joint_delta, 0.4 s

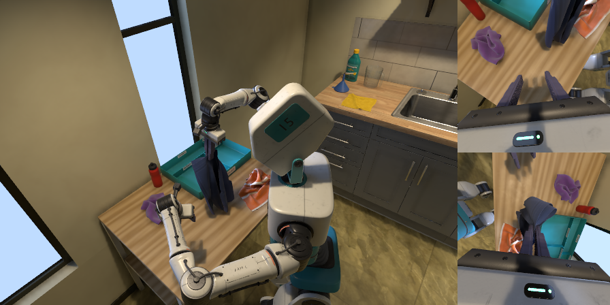R joints 136 31 -98 93 -60 104 0, 423 -154 380, 15 -8 -99, 86 -48 17, 6. L joints 97 37 -88 94 108 -71 -23, 498 51 190, 5 -46 -89, -98 -18 3, 60. Torso joints 331. Base. Camera 97 738 1132, 20 -76 -62, -98 -20 -7

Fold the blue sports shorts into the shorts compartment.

R541570467538498510458498 L500500500502499500501500 B500500500
